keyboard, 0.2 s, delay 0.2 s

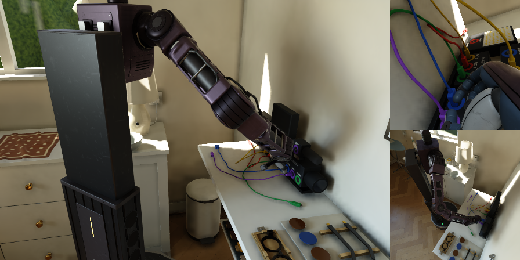R 335 524 857, 47 87 12, -14 -6 99, 4, tips 15 28 91, 15 52 92, 5 37 60, -8 34 54, -18 33 49. Base. Camera 592, 0 39 92, 100 -1 0

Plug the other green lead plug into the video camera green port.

> d9 f6 s36 e8 ring 0 0 1
